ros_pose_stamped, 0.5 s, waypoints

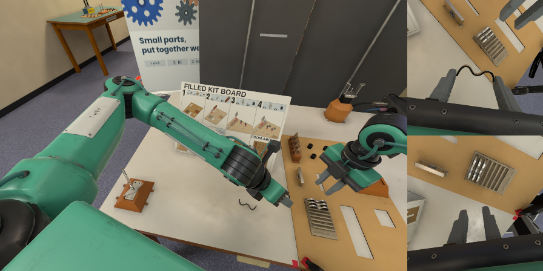R 511 -172 930, -5 10 -99, -69 -72 -4, 24. L 448 -60 904, 33 -56 -76, -62 -73 28, 62. Base. Camera 130 34 1386, 65 30 -70, 42 -91 0
right_pose: {position: {x: 0.5113, y: -0.1723, z: 0.9304}, orientation: {x: -0.927, y: 0.372, z: 0.039, w: 0.036}}
right_gripper: {position: 0.0242}
left_pose: {position: {x: 0.4479, y: -0.0596, z: 0.9040}, orientation: {x: 0.895, y: -0.279, z: 0.255, w: 0.235}}
left_gripper: {position: 0.0623}
base: {forward: 0.0000, left: 0.0000, turn_left: 0.000}

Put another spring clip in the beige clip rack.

right_pose: {position: {x: 0.4946, y: -0.1359, z: 0.9564}, orientation: {x: -0.981, y: -0.122, z: 0.059, w: 0.138}}
left_pose: {position: {x: 0.4933, y: -0.0916, z: 0.9080}, orientation: {x: 0.723, y: -0.402, z: 0.481, w: 0.289}}
left_gripper: {position: 0.0575}
